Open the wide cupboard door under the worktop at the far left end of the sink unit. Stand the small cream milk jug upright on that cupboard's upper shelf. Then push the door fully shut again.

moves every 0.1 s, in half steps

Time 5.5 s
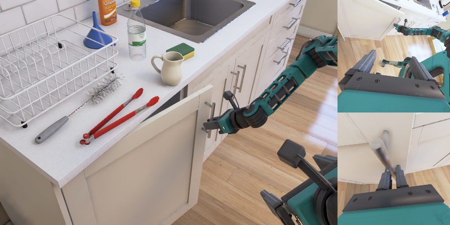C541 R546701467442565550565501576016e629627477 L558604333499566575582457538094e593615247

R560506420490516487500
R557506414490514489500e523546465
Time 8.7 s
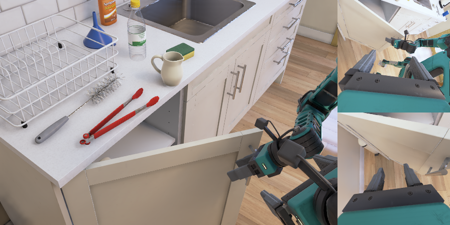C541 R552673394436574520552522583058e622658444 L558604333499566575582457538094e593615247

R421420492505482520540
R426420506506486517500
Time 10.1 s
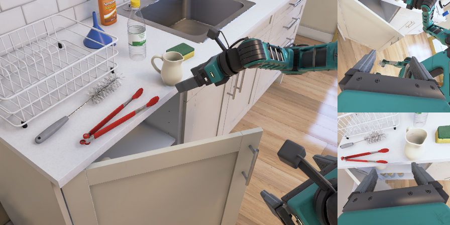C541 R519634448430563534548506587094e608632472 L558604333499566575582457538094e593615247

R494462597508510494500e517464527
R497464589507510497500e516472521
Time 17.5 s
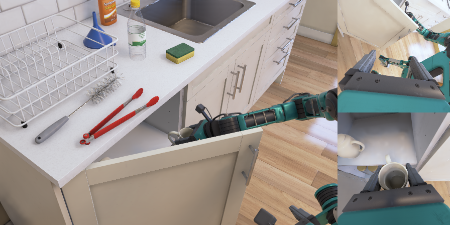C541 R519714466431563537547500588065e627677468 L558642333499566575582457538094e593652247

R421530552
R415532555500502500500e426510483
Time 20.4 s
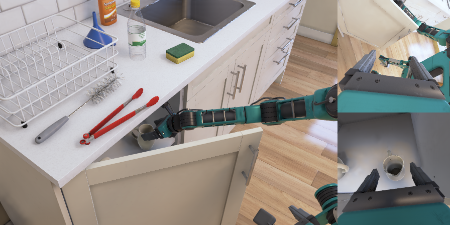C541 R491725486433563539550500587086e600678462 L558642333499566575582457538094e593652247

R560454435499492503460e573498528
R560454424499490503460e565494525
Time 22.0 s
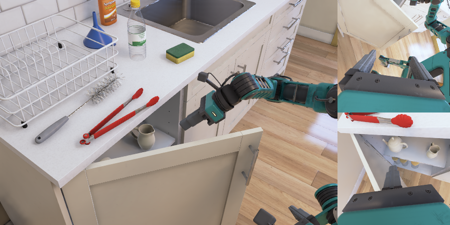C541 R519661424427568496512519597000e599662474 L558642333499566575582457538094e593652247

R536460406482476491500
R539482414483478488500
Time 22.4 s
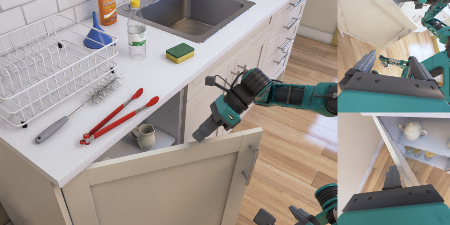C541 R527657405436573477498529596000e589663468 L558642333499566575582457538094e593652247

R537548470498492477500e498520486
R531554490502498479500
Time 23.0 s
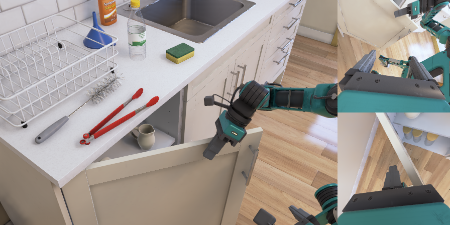C541 R535670402451584477501528596000e591666467 L558642333499566575582457538094e593652247

R500500500
R500500500
R498504510501500502500
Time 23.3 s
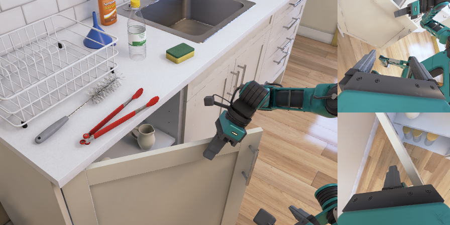C541 R535670402451584477501528596000e591666467 L558642333499566575582457538094e593652247

R496514528502502504500
R491518548505508506500
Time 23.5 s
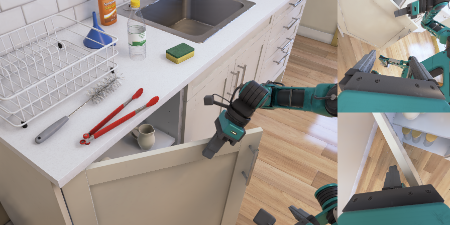C541 R535671405450583477501527596000e595666470 L558642333499566575582457538094e593652247

R486514561510512508500e546490527
R483512567511514510500
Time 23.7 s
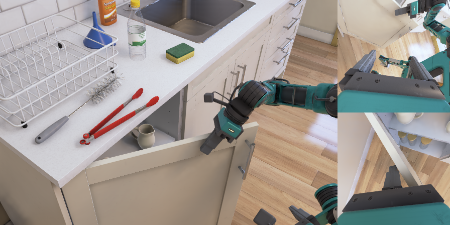C541 R533673411446582483505524597000e600664473 L558642333499566575582457538094e593652247

R482508570512518512500
R480508571513518514500
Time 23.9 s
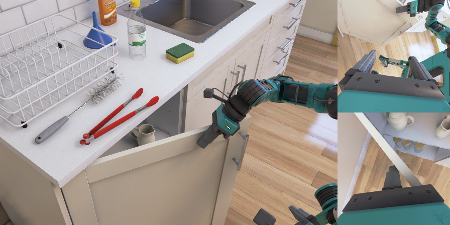C541 R531674419442581490510520598000e605662476 L558642333499566575582457538094e593652247

R477508570513518514500e538496511
R475508571513518514500e533504505
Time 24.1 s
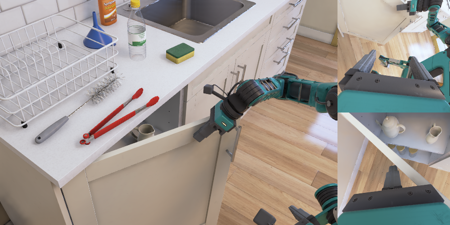C541 R529675427437578498516515598000e609662477 L558642333499566575582457538094e593652247

R474506572513518514500e530504504
R470506573513518514500e525504502
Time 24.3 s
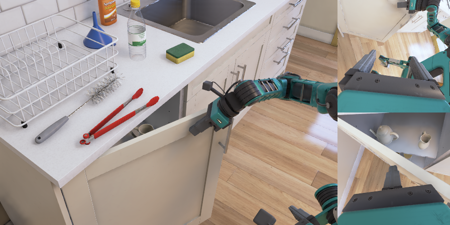C541 R526675435433574506522512597000e613662478 L558642333499566575582457538094e593653247

R466506571512516512500e518504501
R467506566511514510500
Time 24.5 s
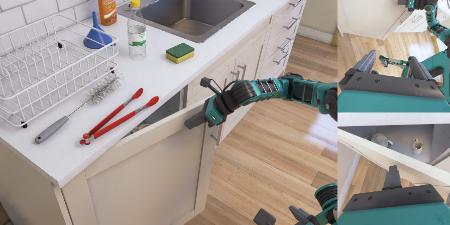C541 R522676443430571514527508596000e615663478 L558642333499566575582457538094e593652247

R468506559509514509500
R469504552507512510500
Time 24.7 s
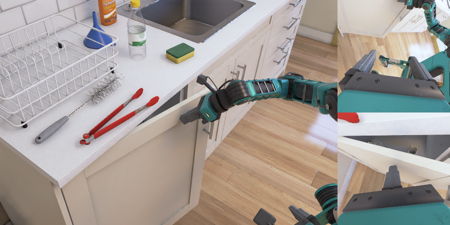C541 R518677450429568520532506595000e615663478 L558642333499566575582457538094e593652247

R470504545506508508500
R472504539505508506500
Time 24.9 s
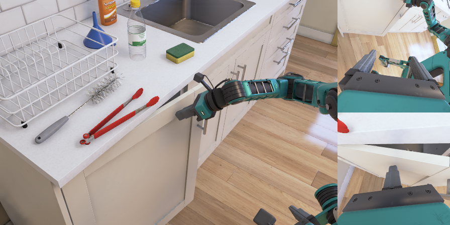C541 R515677455428565524535505594000e616663478 L558642333499566575582457538094e593652247

R473502537505508506500e494506496
R475502531505506506500e496508495
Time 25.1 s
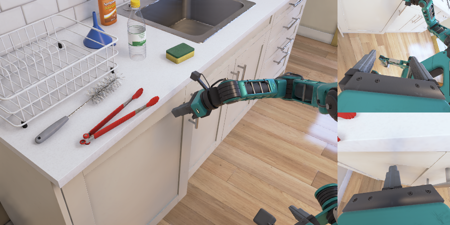C541 R512677459427563527538504593000e615663477 L558642333499566575582457538094e593652247

R478502528503504507500
R479502525503504505500
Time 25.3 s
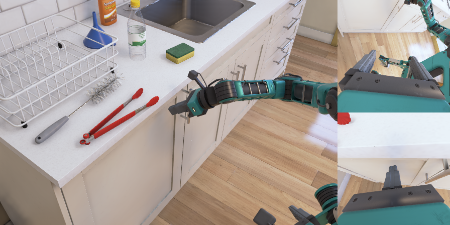C541 R509678462426560529539504592000e614664477 L558642333499566575582457538094e593652247

R481502522502504504500
R482500519502504504500
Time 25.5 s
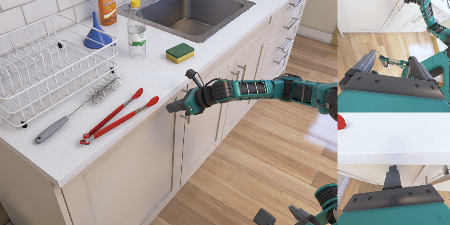C541 R507678465425559531541504591000e613664477 L558642333499566575582457538094e593652247

R483500516503504505500
R488500512
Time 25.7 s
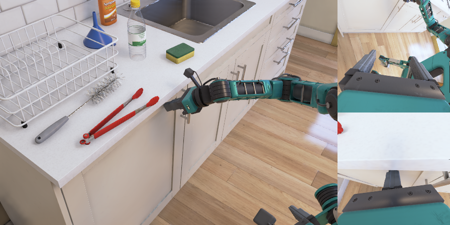C541 R505678466425557532542504591000e613664477 L558642333499566575582457538094e593652247

hold
hold
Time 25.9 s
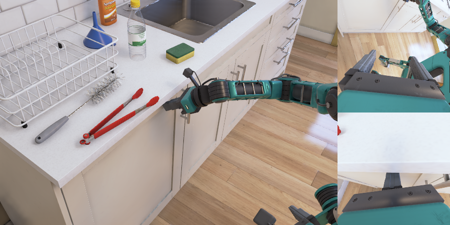C541 R505678467425557533542504591000e612664477 L558642333499566575582457538094e593652247

R523502478500500500540
R548504456499498498540e524512495
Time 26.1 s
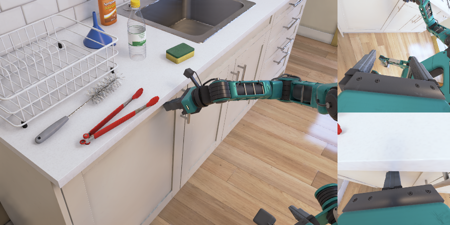C541 R507678465425557533542504591000e614664477 L558642333499566575582457538094e593652247

R565506441498498496540e532518494
R569506439498498496540e532516494
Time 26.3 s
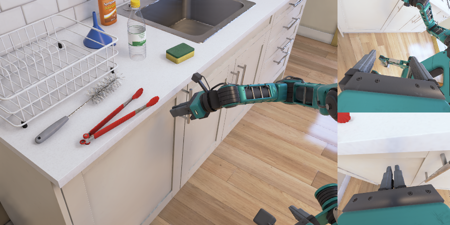C541 R514679459425558532541504591013e617666476 L558642333499566575582457538094e593652247

R560506448498498496540e528512494
R542504463499498498540
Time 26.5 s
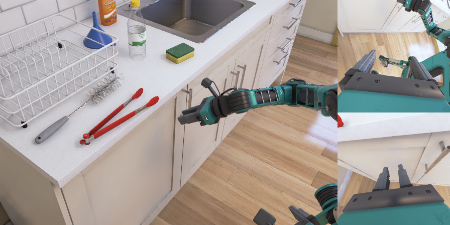C541 R520679453425559531540504591031e620668475 L558641333499566575582457538094e593652247

R524502480499500498540
R508502494499500498540
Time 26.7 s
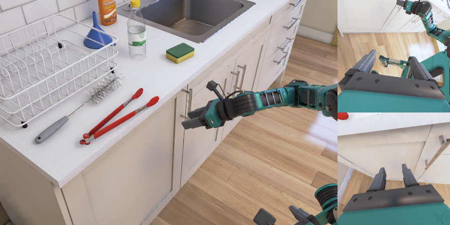C541 R523679450425559530540504591049e622668475 L558642333499566575582457538094e593652247

R499502498500500500540
R498500501500500500535
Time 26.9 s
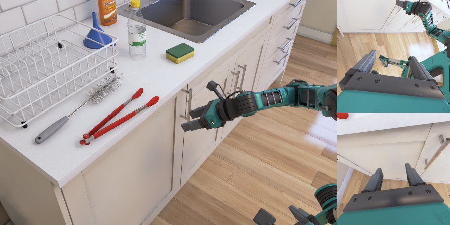C541 R523680450425559530540504591067e622668475 L558642333499566575582457538094e593652247

hold
R500500500
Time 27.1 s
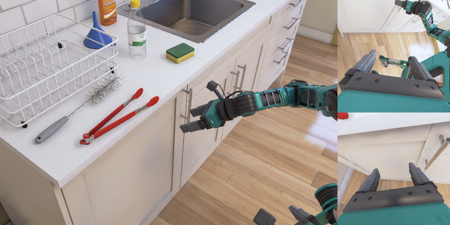C541 R523679450426560530540504591085e622668475 L558642333499566575582457538094e593652247

hold
hold
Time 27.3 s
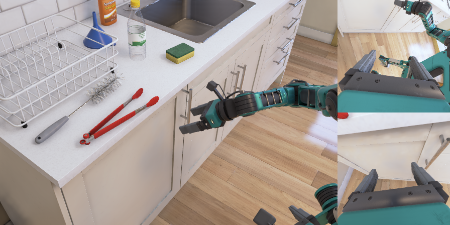C541 R523680450426560530540504591093e622668475 L558642333499566575582457538094e593652247

hold
hold
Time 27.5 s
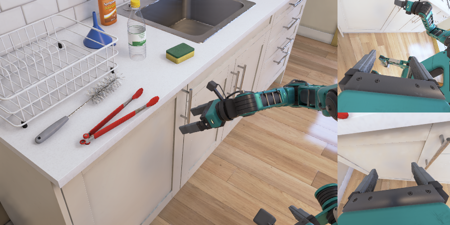C541 R523680450426560530540504591093e622668475 L558642333499566575582457538094e593652247

hold
hold
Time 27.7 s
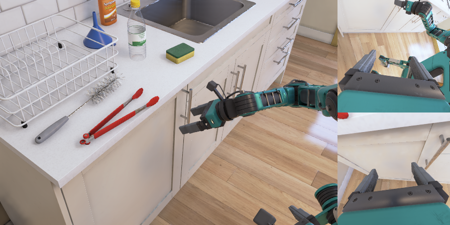C541 R523680450426560530540504591093e622668475 L558642333499566575582457538094e593652247

hold
hold
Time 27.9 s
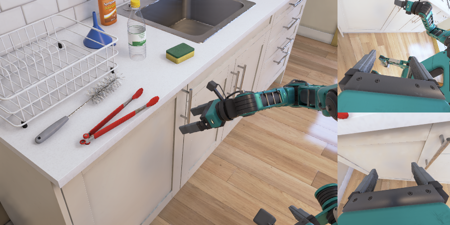C541 R523680450426560530540504591093e622668475 L558642333499566575582457538094e593652247

done
